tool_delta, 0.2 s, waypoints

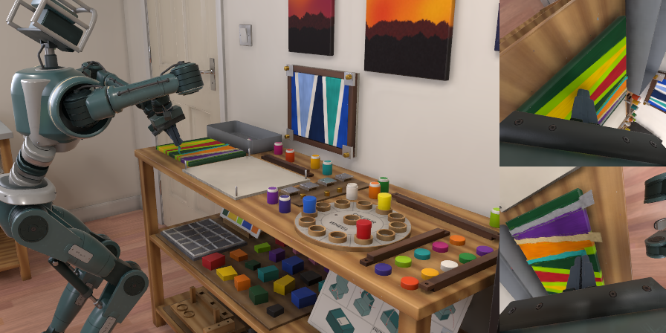R -273 475 1880, 28 94 18, -82 33 -46, 1. L -288 510 2029, 62 77 -16, 75 -64 -18, 0. Base. Camera 541, -1 29 96, 100 3 0

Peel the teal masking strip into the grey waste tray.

R496445481499496516499 L500498503501500500500 B500500500
